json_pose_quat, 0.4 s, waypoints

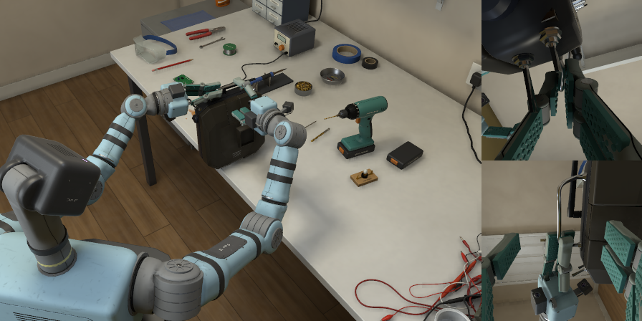R 634 -219 260, 73 66 -14, -10 -9 -99, 84. L 665 -143 248, 60 -79 -9, 77 55 31, 6. Camera -433 -416 1043, 72 13 -68, 18 -98 0
{"right": {"position": [0.634, -0.219, 0.260], "rotation": [0.600, -0.690, 0.305, -0.266], "gripper": 0.084}, "left": {"position": [0.665, -0.143, 0.248], "rotation": [0.645, 0.429, 0.599, -0.201], "gripper": 0.006}}

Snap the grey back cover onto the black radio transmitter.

{"right": {"position": [0.633, -0.219, 0.262], "gripper": 0.044}, "left": {"position": [0.664, -0.144, 0.248], "rotation": [0.643, 0.427, 0.602, -0.204], "gripper": 0.024}}
